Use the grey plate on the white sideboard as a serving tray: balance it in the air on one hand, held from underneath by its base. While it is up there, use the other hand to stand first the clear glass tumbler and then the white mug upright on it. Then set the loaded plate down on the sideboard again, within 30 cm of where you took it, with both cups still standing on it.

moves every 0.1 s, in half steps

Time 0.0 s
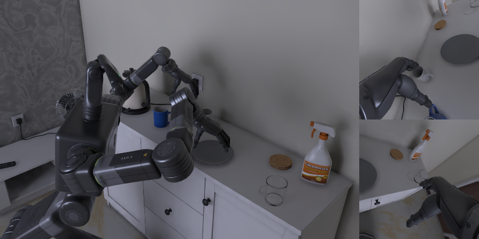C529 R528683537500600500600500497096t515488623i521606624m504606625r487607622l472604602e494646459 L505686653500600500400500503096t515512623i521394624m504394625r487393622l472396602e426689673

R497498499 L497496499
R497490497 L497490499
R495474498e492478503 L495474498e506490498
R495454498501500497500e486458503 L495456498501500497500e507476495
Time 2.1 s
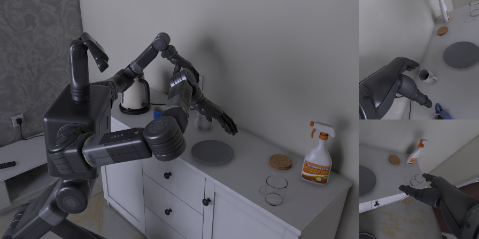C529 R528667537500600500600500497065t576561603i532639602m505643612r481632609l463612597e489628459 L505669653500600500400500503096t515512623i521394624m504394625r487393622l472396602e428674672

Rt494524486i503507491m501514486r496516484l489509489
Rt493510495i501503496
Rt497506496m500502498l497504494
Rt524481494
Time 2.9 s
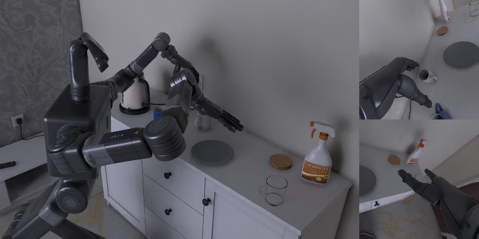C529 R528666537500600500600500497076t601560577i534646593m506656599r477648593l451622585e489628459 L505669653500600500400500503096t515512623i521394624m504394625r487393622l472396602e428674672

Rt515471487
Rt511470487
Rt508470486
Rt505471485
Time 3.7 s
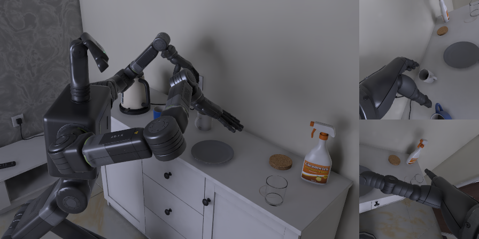C529 R528666537500600500600500497096t621499537i534646593m506656599r477648593l451622584e489628459 L505669653500600500400500503096t515512623i521394624m504394625r487393622l472396602e428674672

hold
hold
R497496497
R496496495
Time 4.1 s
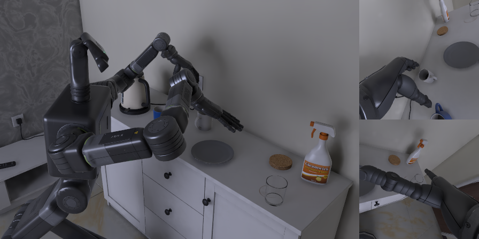C529 R527666537500600500600500497096t622501532i534646593m506656599r477648593l451622584e489628459 L505669653500600500400500503096t515512623i521394624m504394625r487393622l472396602e428674672

hold
hold
hold
R497500499503502503500 L497500497
R498504501506504506500 L496506495502502499500
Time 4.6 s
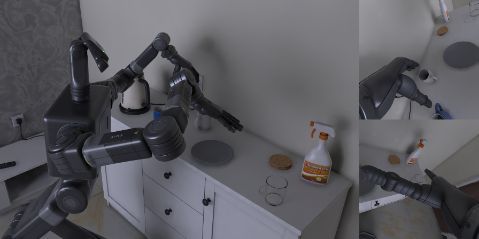C529 R527666537499600501600501496096t622501532i534646593m506656599r477648593l451622584e489628459 L505669653500600500400500503096t515512623i521394624m504394625r487393622l472396602e428675671

R496510501515506514500 L493514492504504499500
R495516504522508520500 L490518491506506498500
R495520504525510523500 L490522489508506497500
R495522504525510523500 L490524489508506499500
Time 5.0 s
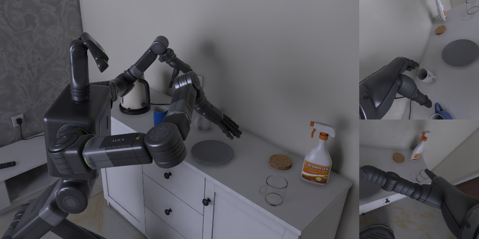C529 R526670538487598514599514492096t622501532i534646593m506656599r477648593l451622584e490633456 L503673652501600504400501506096t515512623i521394624m504394625r487393622l472396602e428680670

R494520506528510524500 L488526490506506500500
R494522506528512524500 L488524490506506498500
R493522505526512525500 L488524490506506498500
R493524505526512525500 L488524490508506497500
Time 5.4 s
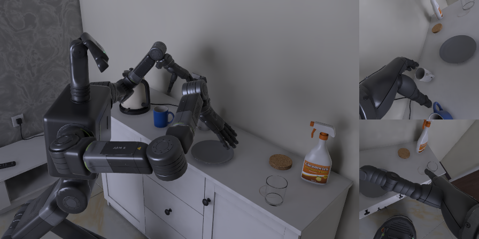C529 R525674540473590534594533489096t622501532i534646593m506656599r477648593l451622584e490641453 L501679650503600508401502510096t515512623i521394624m504394625r487393622l472396602e427687668

R494522506528510524500 L488524490508506497500
R493522505528510524500 L488526490506506498500e480522490
R493524505526510525500 L488526490506506500500e475516494
R491524505526512525500 L488524490508506499500e475514494
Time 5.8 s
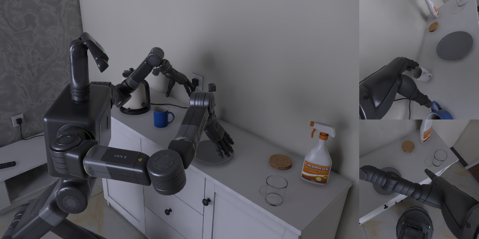C529 R523679543461576552586551490096t622501532i534646593m506656599r477648593l451622584e490650449 L499685649504599512401502515096t515512623i521394624m504394625r487393622l472396602e423692666

R491524505526512525500 L490524491508506497500e480520490
R491524505528512524500 L492524490506506498500
R493524505527510522500 L498526488506508498500
R493526505529510522500 L505524485508508497500
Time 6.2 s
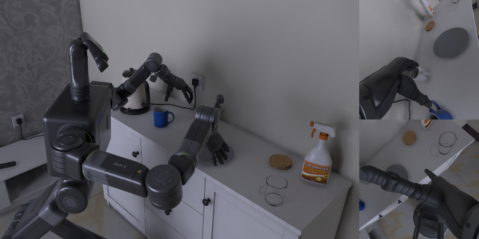C529 R521683545455557569575566495096t622501532i534646593m506656599r477648593l451622584e488660445 L498690647506598517402503520096t515512623i521394624m504394625r487393622l472396602e419696663

R492528503529510522500 L514524485508508497500
R490530501529512522500 L518524485508506497500
R490528501529512522500 L520524484508506497500
R490528501528512520500 L522524484508506497500
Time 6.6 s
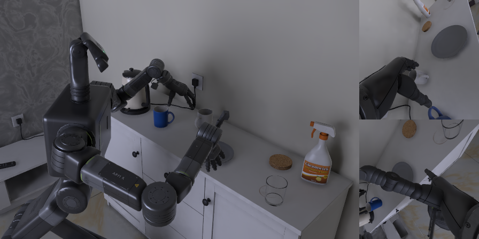C529 R520689546454535582564577504096t622501532i534646593m506656599r477648593l451622584e484671440 L502695645509597522403504525096t515512623i521394624m504394625r487393622l472396602e419698663

R490530501529510522500 L522524484508508497500
R491530503531510521500 L522524484508508497500
R489530504531510521500 L520524484508506497500
R489528504529512522500 L522524486508506497500
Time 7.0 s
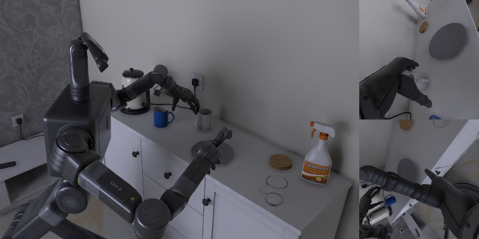C529 R518694548457509590553583517096t622501532i534646593m506656599r477648593l451622584e479683438 L506701642512596526405503530096t515512623i521394624m504394625r487393622l472396602e419698663

R488528502529512522500 L522524484508508497500
R489530504529512522500 L522524484508508497500
R489530504531510521500 L522524484508508497500
R489528504530510519500 L526522484508506497500
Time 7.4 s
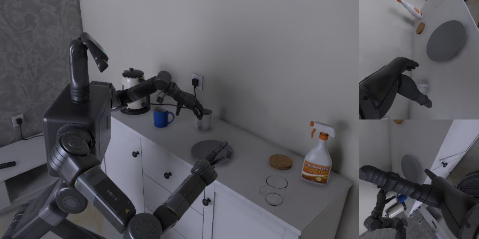C529 R516699549465484592541586531096t622501532i534646593m506656599r477648593l451622584e472695437 L511706639515594531406503535096t515512623i521394624m504394625r487393622l472396602e421698663

R489530504530508519500 L536524483508506497500
R488532502530508519500 L548522481508508497500
R489534500531508521500 L556522478508508497500
R489534500533508520500 L561522476508508497500
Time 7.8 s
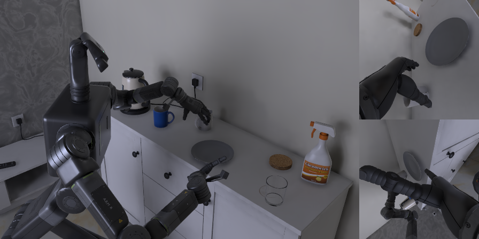C529 R515705550474461588532583546096t622501532i534646593m506656599r477648593l451622584e463708439 L521712636517592535408502540096t515512623i521394624m504394625r487393622l472396602e427697663

R489534500533506520500 L561524476507508495500
R487532500532506518500 L562522478507508495500
R487532500532506518500 L562522478508508497500
R488532502532508518500 L562522478509508497500
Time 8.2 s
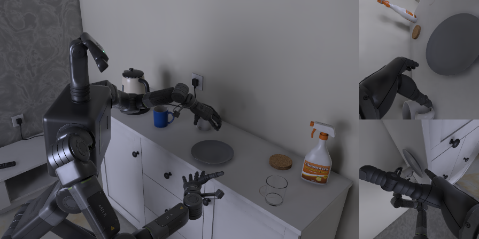C529 R513711550485438577524574563096t622501532i534646593m506656599r477648593l451622584e452720447 L534717632521590539411501545096t515512623i521394624m504394625r487393622l472396602e439700658

R488532502532508518500 L561522476509508497500
R488530502532506518500 L560522477507508495500
R487530500530506519500 L560522479507508495500
R488528502528506518500 L557520480508508497500
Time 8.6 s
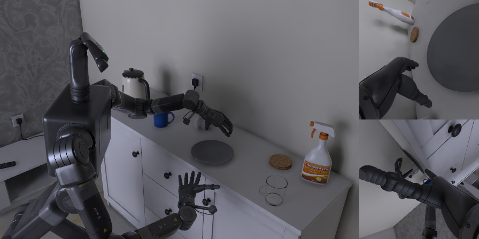C529 R511717550497422562518561577096t622501532i534646593m506656599r477648593l451622584e442729457 L547722628525587543413500550096t515512623i521394624m504394625r487393622l472396602e449704651

R490520501522504513500 L541514483506506498500
R494512500516502509500 L526508489504504499500
L511502494
R497500499 L503498497
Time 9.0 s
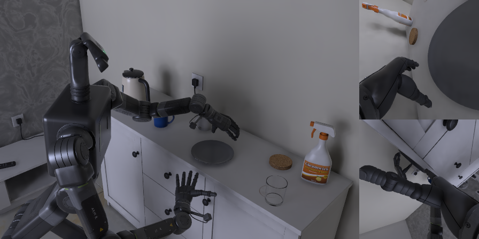C529 R510721550505415552516552584096t622501532i534646593m506656599r477648593l451622584e438732462 L554724626527585545415499552096t515512623i521394624m504394625r487393622l472396602e454705647

hold
hold
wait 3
L497494499
hold
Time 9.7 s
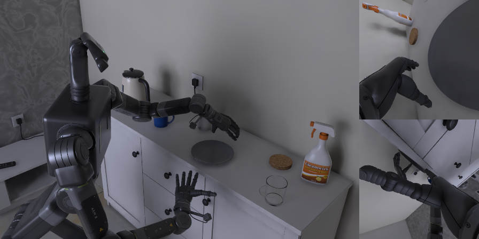C529 R510720550505415552516552584096t622501532i534646593m506656599r477648593l451622584e438732462 L553724626527585545415499552096t515512623i521394624m504394625r487393622l472396602e454705648

hold
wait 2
L501502497
L502506499
L502510499
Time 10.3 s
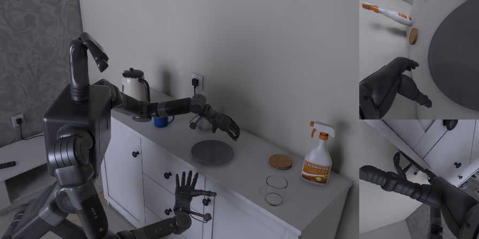C529 R510720550505415552516553584096t622501532i534646593m506656599r477648593l451622584e438732462 L554725626527585544415500552096t515512623i521394624m504394625r487393622l472396602e454705647

L502510499
L502508499
L503508501
L502508499
